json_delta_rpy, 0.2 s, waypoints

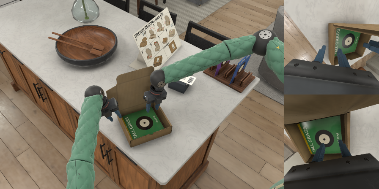R 817 72 1016, 2 13 -99, -15 -98 -14, 44. L 871 268 1029, -12 -37 -92, -39 -84 38, 38. Base. Camera 141 614 2049, 56 -39 -73, -58 -82 0

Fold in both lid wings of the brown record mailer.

{"right": {"position": {"x": -3.3, "y": -22.1, "z": 40.0}, "rotation": {"roll": -1.1, "pitch": -0.4, "yaw": 12.1}, "grip": 0.35}, "left": {"position": {"x": 5.8, "y": 8.2, "z": 30.0}, "rotation": {"roll": 2.5, "pitch": -2.8, "yaw": -12.1}}, "base": {"forward": -0.1, "left": -0.1, "turn_left": 0.0}}
